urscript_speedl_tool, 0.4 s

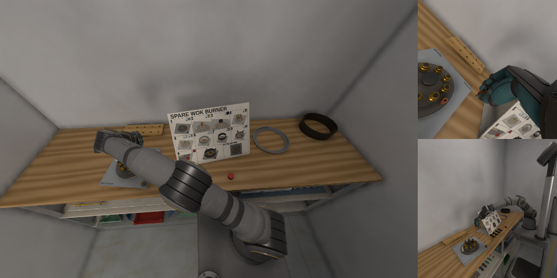R -320 512 393, 3 100 7, -2 -7 100, 4, tips 13 30 104, 20 46 105, 6 48 105. Base. Camera 694, 0 76 65, 100 0 0

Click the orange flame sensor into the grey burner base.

speedl(in_tool([0.047, -0.024, 0.192, 0.01, -0.03, 0.29]), a=5)
rq_move(255)
set_thumb([0.000, 0.000, 0.000])
set_index([0.000, 0.000, 0.000])
set_middle([0.000, 0.000, 0.000])
set_base([0.000, 0.000, 0.000])
